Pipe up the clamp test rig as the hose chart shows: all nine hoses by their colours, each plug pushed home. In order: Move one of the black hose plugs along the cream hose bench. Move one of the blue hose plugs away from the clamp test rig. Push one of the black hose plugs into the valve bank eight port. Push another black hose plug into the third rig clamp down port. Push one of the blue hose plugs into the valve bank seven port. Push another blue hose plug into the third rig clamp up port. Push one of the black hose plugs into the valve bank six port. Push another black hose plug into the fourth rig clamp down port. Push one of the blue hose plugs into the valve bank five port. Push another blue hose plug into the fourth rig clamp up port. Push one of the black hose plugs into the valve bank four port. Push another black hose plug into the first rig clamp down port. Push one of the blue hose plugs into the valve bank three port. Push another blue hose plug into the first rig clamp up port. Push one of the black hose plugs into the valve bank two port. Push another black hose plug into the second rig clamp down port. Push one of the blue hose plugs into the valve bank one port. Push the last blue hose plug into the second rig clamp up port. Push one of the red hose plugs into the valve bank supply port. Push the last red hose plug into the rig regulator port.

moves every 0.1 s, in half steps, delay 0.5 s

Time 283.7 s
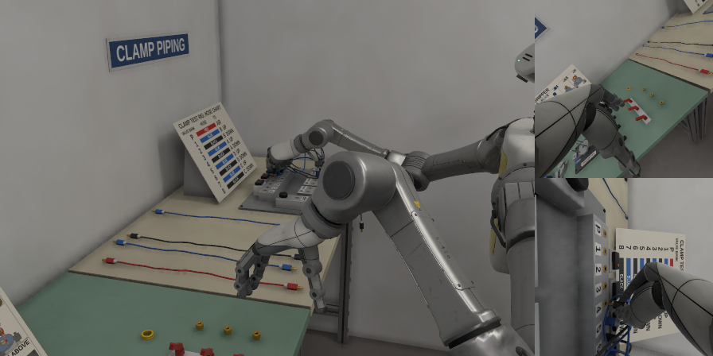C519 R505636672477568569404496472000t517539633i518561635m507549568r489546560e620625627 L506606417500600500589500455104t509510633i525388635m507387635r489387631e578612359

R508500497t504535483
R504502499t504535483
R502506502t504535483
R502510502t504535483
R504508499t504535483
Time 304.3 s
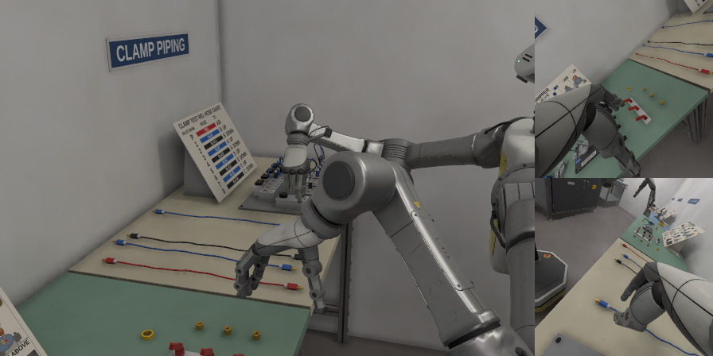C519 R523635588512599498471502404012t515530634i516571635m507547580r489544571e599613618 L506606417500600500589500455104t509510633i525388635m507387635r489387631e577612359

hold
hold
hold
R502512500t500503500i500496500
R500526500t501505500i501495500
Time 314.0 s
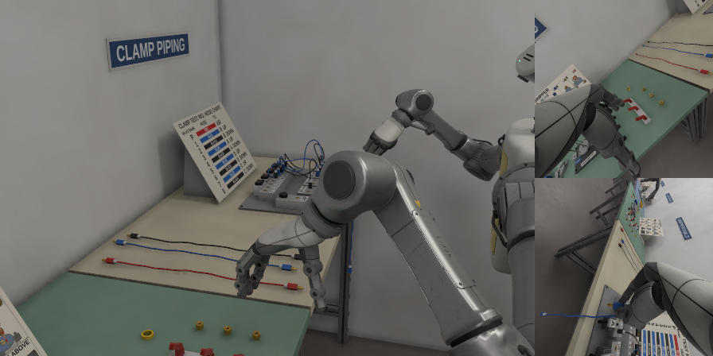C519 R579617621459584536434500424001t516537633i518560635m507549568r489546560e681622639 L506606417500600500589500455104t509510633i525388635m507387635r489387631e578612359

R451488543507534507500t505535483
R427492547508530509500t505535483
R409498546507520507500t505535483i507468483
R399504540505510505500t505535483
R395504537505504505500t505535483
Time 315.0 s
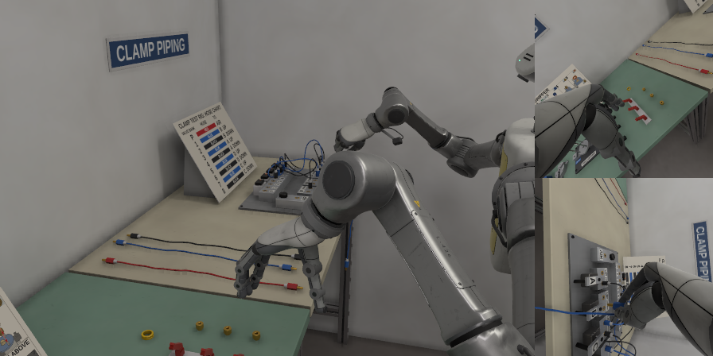C519 R555617644479576562405499470000t517538633i517560635m507549568r489546560e657620641 L506606417500600500589500455104t509510633i525388635m507387635r489387631e578612359

R392508535503502506500t505535483
R398514534503502506500t505535483
R416534529503500506500t505535483
R440550519503500506500t505535483
R469554509t505535483
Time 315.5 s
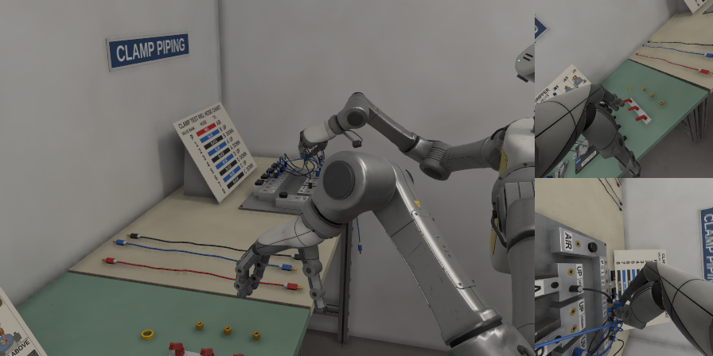C519 R527619654479574564404497473000t517538633i517560635m507549568r489546560e634620636 L506606417500600500589500455104t509510633i525388635m507387635r489387631e578612359

R490546502t505535483
R500528500t505535483
R502510500t505535483
R502502500t505535483
Rt505535483
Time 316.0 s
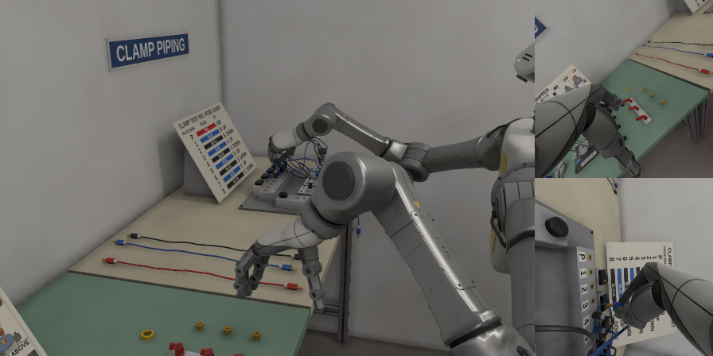C519 R505628662479572566403495475000t517538633i517560635m507549568r489546560e620620630 L506606417500600500589500455104t509510633i525388635m507387635r489387631e578612359

Rt505535483
Rt505535483
Rt505535483
Rt505535483
Rt505535483
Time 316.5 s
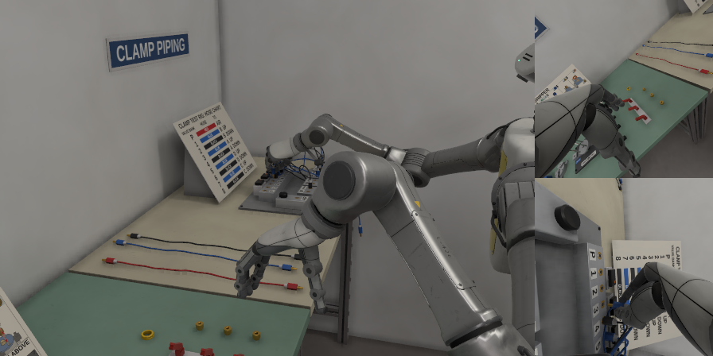C519 R504633662478572566404494474000t517538633i517560635m507549568r489546560e620623629 L506606417500600500589500455104t509510633i525388635m507387635r489387631e578612359

Rt505535483
Rt505535483
R502500500502500500500t505535483
R502506500504500499500t505535483
R502512502506498501500t505535483
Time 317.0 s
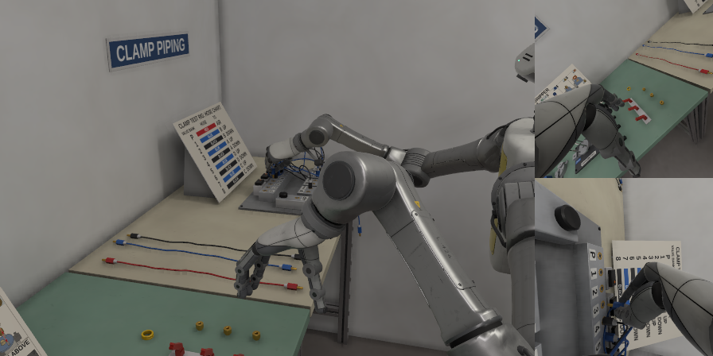C519 R504633662478572566404494474000t517538633i517560635m507549568r489546560e620623629 L506606417500600500589500455104t509510633i525388635m507387635r489387631e578612359

R502514502t505535483e504504501
R502512502t505535483
R502510502t505535483
R502510500t505535483
R502506500t505535483
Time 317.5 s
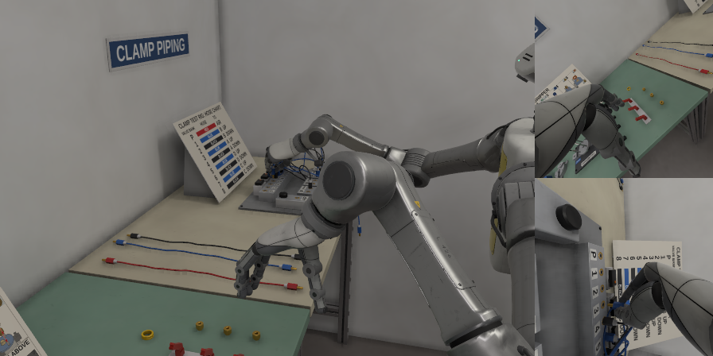C519 R504634662478570568404495474000t517538633i517560635m507549568r489546560e621623629 L506606417500600500589500455104t509510633i525388635m507387635r489387631e578612359

Rt505535483
R502504502t505535483
Rt505535483
Rt505535483
Rt505535483
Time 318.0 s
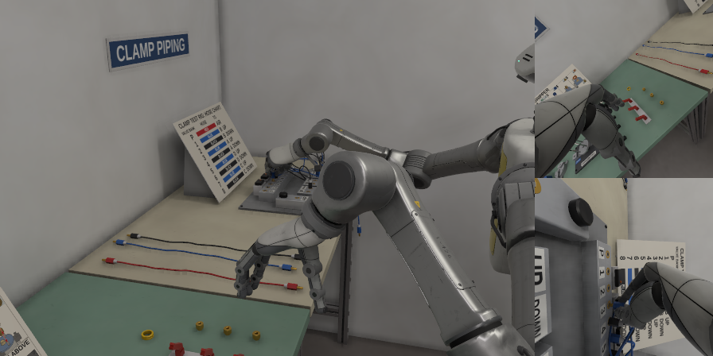C519 R504637662477569568404495473000t517538633i517560635m507549568r489546560e622624629 L506606417500600500589500455104t509510633i525388635m507387635r489387631e578612359

Rt505535483
R502506502t505535483
R502512502t505535483
R502518502t505535483
R502522502t505535483
R503524504t505535483
R503526504t505535483
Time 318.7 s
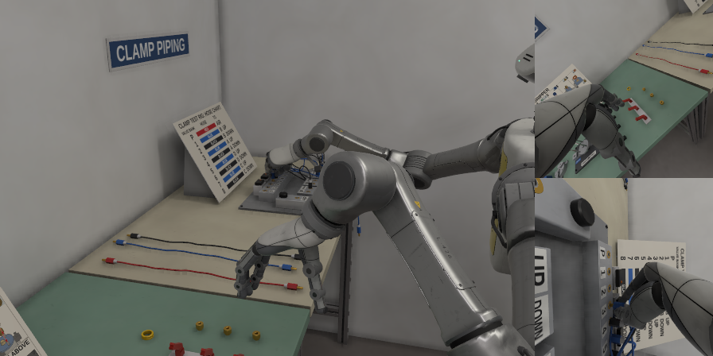C519 R504638662477569568404495473000t517538633i517560635m507549568r489546560e622624629 L506606417500600500589500455104t509510633i525388635m507387635r489387631e578612359

R501522504t505535483
Rt505535483
Rt505535483
R503516504t505535483
R503510504t505535483
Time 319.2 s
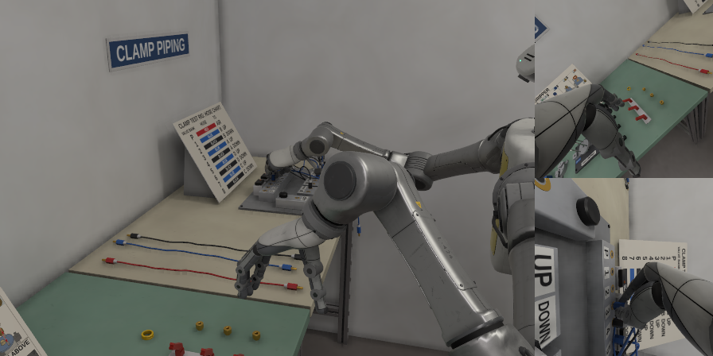C519 R504640662477569569404494473000t517538633i517560635m507549568r489546560e622626628 L506606417500600500589500455104t509510633i525388635m507387635r489387631e578612359

R502502502t505535483
R502498502t505535483
R502494502t505535483
Rt505535483
R504494499t505535483
Rt505535483
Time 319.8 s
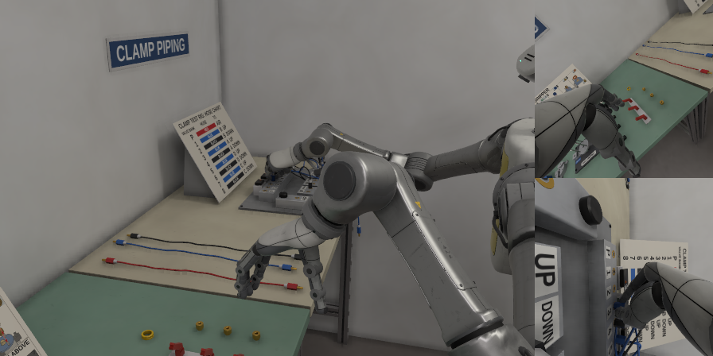C519 R504640662477569569404495473000t517538633i517560635m507549568r489546560e622626628 L506606417500600500589500455104t509510633i525388635m507387635r489387631e578612359

Rt505535483
Rt503527489i505475488
R502498500t501510497i501491497
R502502500t500499500i500501500
hold
hold
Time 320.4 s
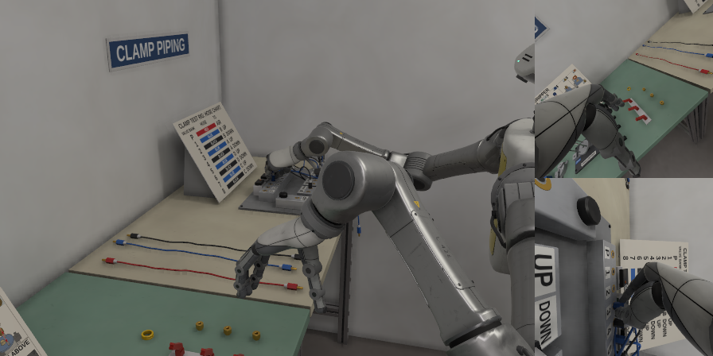C519 R504640662477569568404495473001t516538633i517560635m507549568r489546560e622626628 L506606417500600500589500455104t509510633i525388635m507387635r489387631e578612359

Rt500500499i500500499
Rt500498500i500502500
Rt499494500i499508500m500499503r500499503
Rt499494500i499509500m500499504r500498506
Rt499497500i499506500m500499508r500497507
R505492495t500500501m500500505r500498507
R510474478i499503501m499501504
R515452461i499502501m499500502r500500503
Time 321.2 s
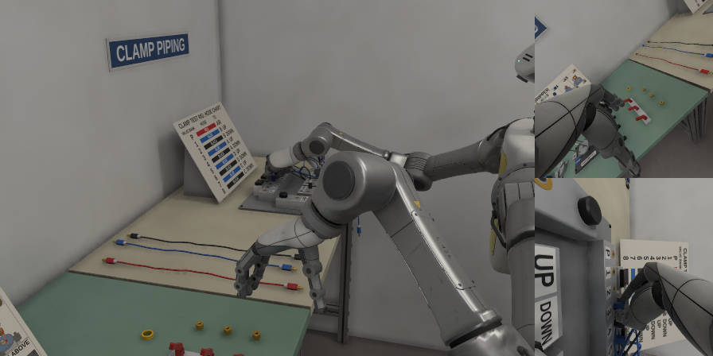C519 R504640662477569568404495473006t516534633i517563635m507549568r489546560e622626628 L506606417500600500589500455104t509510633i525388635m507387635r489387631e578612359

R520428452i500500501m500500502
R524412453i500499500m500500502
R540408461500498498500m500500502r500500501
R560420469500492498500m500500502e527470528
R587450475500486498500m500500502e563486534
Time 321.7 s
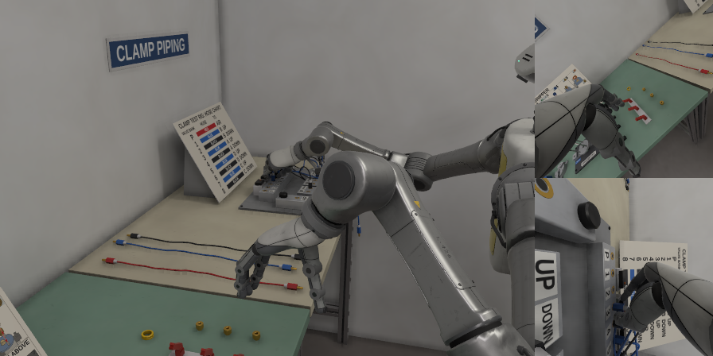C519 R505637659477569568404495473013t515530634i516571635m507548576r489543570e623625629 L506606417500600500589500455104t509510633i525388635m507387635r489387631e578612359

R608478477500482498500m500500502
R618494479499480496500
R619500481499480496500
R617502482499480496500
R616504480499480496500
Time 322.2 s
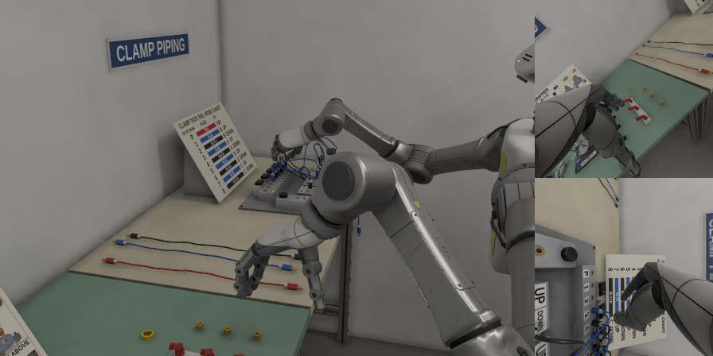C519 R515617648474569568405495469012t515531634i516571636m507547579r489543571e630620635 L506607417500600500589500455104t509510633i525388635m507387635r489387631e578612359

R618502479499480496500
R618502479499480496500
R617502482499480496500
R615508482499480494500
R611524485499480496500
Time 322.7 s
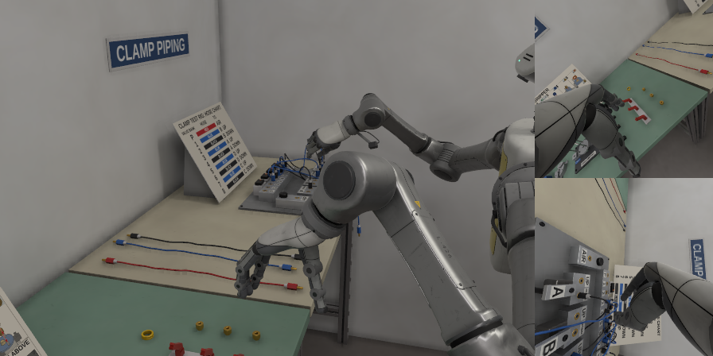C519 R545615642463569563412497452012t515530634i516571636m507547580r489543571e659622640 L506606417500600500589500455104t509510633i525388635m507387635r489387631e578612359

R598546489499482496500
R569576500499484496500
R540600509500486498500
R519612517500488498500
R509610517500492498500
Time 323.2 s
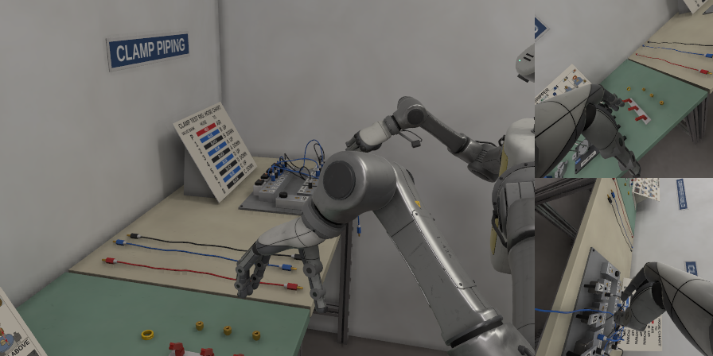C519 R572616636455570556422499438012t515530634i516571636m507547580r489543571e684623638 L506606417500600500589500455104t509510633i525388635m507387635r489387631e578612359

R506604513500492500500
R506590511500494500500
R506570511500496500500
R503550508500496500500
R503526504
